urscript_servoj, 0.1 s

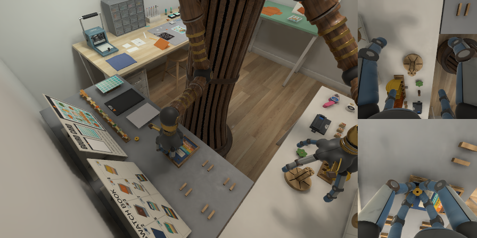R joints -91 19 114 114 -18 -105 -133, 485 -292 39, 0 0 -100, -26 97 0, 19, tips 0 -20 178, 20 -1 178, 0 19 179, -19 0 178. L joints 55 54 -82 102 56 -103 130, 661 284 214, 0 0 -100, 0 -100 0, 195, tips 0 110 179, 110 0 179, 0 -110 179, -110 0 179. Torso joints 505. Base. Camera 927 -275 859, -62 3 -78, 1 100 3
servoj([-1.5914, 0.3350, 1.9843, 1.9821, -0.3107, -1.8266, -2.3287]) # right
rq_move(230) # right
set_thumb([0.000, -0.020, 0.178]) # right
set_index([0.020, -0.001, 0.178]) # right
set_middle([0.000, 0.019, 0.179]) # right
set_ring([-0.019, 0.000, 0.178]) # right
servoj([0.9643, 0.9488, -1.4331, 1.7774, 0.9732, -1.7997, 2.2688]) # left
rq_move(0) # left
set_thumb([0.000, 0.110, 0.179]) # left
set_index([0.110, 0.000, 0.179]) # left
set_middle([0.000, -0.110, 0.179]) # left
set_ring([-0.110, 0.000, 0.179]) # left
set_torso([0.505])
set_base([0.000, 0.000, 0.0000])

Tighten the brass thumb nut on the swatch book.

servoj([-1.4651, 0.4459, 1.9550, 1.9820, -0.4166, -1.7808, -1.9905]) # right
rq_move(249) # right
set_thumb([0.000, -0.011, 0.173]) # right
set_index([0.006, 0.000, 0.171]) # right
set_middle([-0.001, 0.004, 0.171]) # right
set_ring([-0.006, -0.001, 0.171]) # right
set_base([0.000, 0.000, -0.0002])
